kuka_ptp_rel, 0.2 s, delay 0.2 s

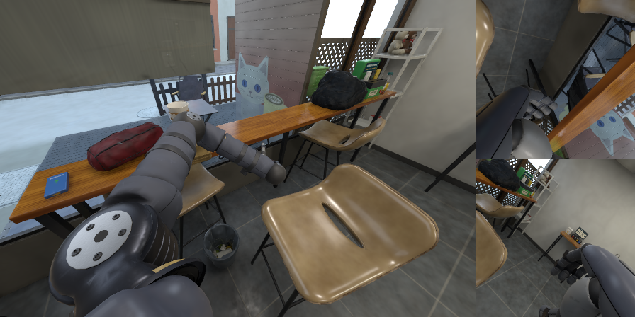R joints 24 38 30 131 52 -98 4, 476 -387 1220, 45 4 -89, 89 8 45, 46, tips 15 16 124, 21 77 126, 4 77 125, -13 78 122, -27 79 109. L joints 95 48 -124 103 23 -85 -58, 616 409 1073, 69 69 20, -16 -13 98, 78, tips 15 0 125, 21 -93 125, 4 -93 125, -12 -94 121, -27 -95 107. Torso joints 782. Base. Head 45 38. Camera 112 61 1506, 56 56 -62, 71 -71 0

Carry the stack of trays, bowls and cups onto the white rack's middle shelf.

R: PTP_REL {A1 0.19, A2 0.06, A3 -0.34, A4 0.19, A5 -0.15, A6 -0.11, A7 0.30}
R: GRIP(46.1)
L: PTP_REL {A1 -0.04, A2 -0.06, A3 -0.14, A4 -0.24, A5 0.02, A6 0.07, A7 -0.04}
L: GRIP(77.9)
